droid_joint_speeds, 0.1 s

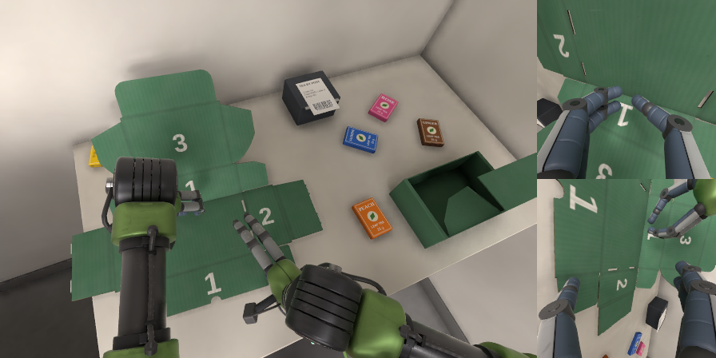R joints -52 -17 110 -7 -84 33, 371 31 84, 74 24 -62, 58 22 78, 126, tips 0 -75 145, 12 74 146, -12 74 146. L joints -7 -1 94 -18 -84 -78, 507 148 49, 21 -40 -89, 5 92 -40, 13, tips 0 16 146, 12 -14 146, -12 -15 147. Torso joints 707. Base. Camera 245 84 636, 44 -19 -88, -28 -96 6

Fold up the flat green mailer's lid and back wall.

[0.35, 0.00, 0.08, 0.17, -0.06, -0.54, 0.00, 0.000, 0.000, 0.000, 0.000, 0.000, 0.000, 0.000, 0.000, 0.000, -0.20, -0.25, 0.25, -0.29, 0.17, 0.35, 0.93, 0.000, -0.024, 0.000, 0.000, 0.033, -0.001, 0.000, 0.029, 0.000, 0.000, 0.000, 0.000, 0.00]
